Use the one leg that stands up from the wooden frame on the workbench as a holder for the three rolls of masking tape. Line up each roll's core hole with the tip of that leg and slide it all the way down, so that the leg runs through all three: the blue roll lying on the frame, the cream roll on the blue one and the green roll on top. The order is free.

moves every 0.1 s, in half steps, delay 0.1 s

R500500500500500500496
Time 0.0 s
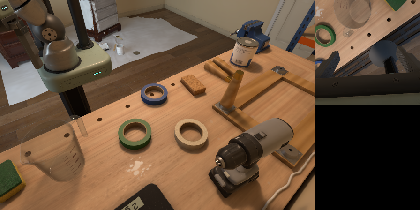C545 R420561334509599492401508493110e360494409

R510508507497498500500
R525518518493494498493
R543530534487490495500
R558542544483486494493
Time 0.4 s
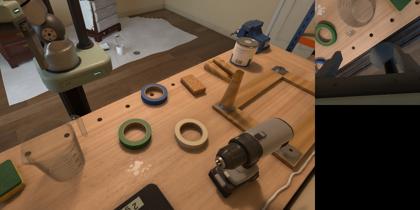C545 R426565338511599487401509488100e359493411

R568550551480482494500e505494523
R572554555478482494492e514490523
R572556555478482494500e521488519
R572554555480482494493e532486516
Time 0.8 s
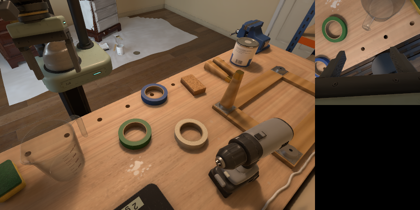C545 R439575348516595475404510476085e361492415

R574556554480482494500e546484519
R572556555479482492494e563480526
R571556554479482492500
R571556554479482492493e587484527
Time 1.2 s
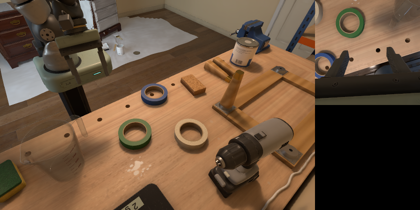C545 R457589361526589462409509459072e377487421

R565552548480484494500e586490523
R554544542485486495500e581494525
R549540536487488495493e579498527
R546538534489490494500e579502527
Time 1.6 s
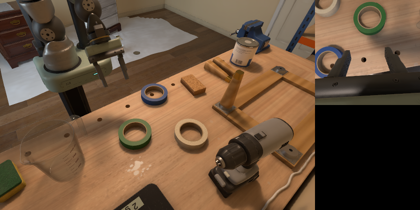C545 R469598370533583454414506449058e391485426

R542536532489490494500e578506533
R539534529489490497500e576510536
R543534534489490497494e578516536
R549544536486488494500e591524540
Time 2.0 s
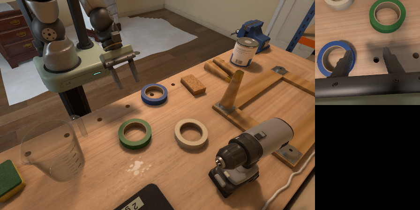C545 R479608378539577450419503441052e413488435

R553548541485486493500e599534546
R546540536487490495500e580534543
R531526523493494496500e552524534
R512512510497496497500
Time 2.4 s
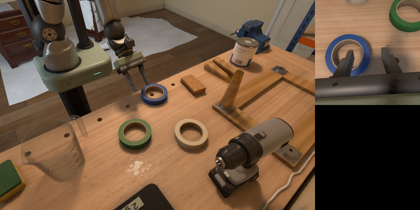C545 R488616385545571446424500435052e429493442

R503502503500498500497
R500498500500500500497
hold
hold
